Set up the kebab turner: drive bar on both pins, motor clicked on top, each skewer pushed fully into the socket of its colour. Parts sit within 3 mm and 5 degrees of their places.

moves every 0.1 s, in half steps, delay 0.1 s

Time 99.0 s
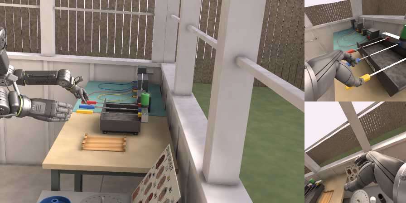C517 R438590516520534592598500478064t513501605i518578606m503578605r490578602l477579590e335586460 L423647720550586501502500400043t512488604i520433605m506433606r491466555l482467550e326610688

L467478499t500506500i500494500m500494500
L467480499t500502500i500498500m500499500
L467480499t500506500i500494500m500494500
L469484498
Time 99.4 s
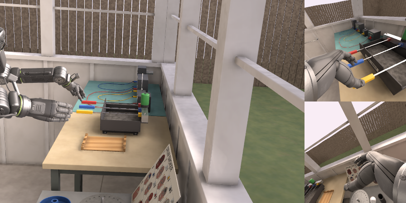C517 R438590516520534592598500478064t513501605i518578606m503578605r490578602l477579590e335586460 L418644720550586501502500400052t512493604i520428605m506428606r491466555l482467550e321609688

L478488498
Le488490505
hold
hold
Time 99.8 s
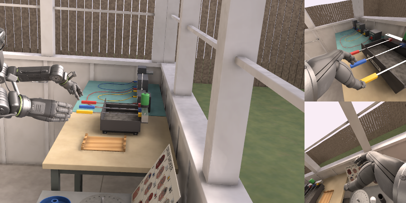C517 R438590516520534592598500478064t513501605i518578606m503578605r490578602l477579590e335586460 L415642720550586501502500400060t512497604i520424605m506424606r491466555l482467550e317608688

hold
hold
hold
hold
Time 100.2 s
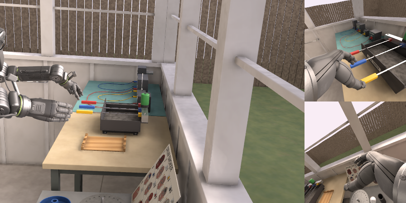C517 R438590516520534592598500478064t513501605i518578606m503578605r490578602l477579590e335586460 L415642720550586501502500400060t512497604i520424605m506424606r491466555l482467550e317607689

hold
hold
hold
hold
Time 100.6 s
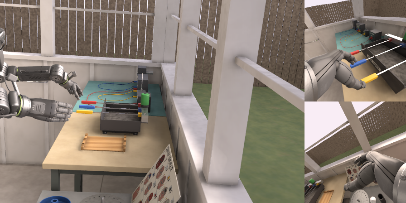C517 R438590516520534592598500478064t513501605i518578606m503578605r490578602l477579590e335586460 L415642720550586501502500400060t512497604i520424605m506424606r491466555l482467550e317607689

done
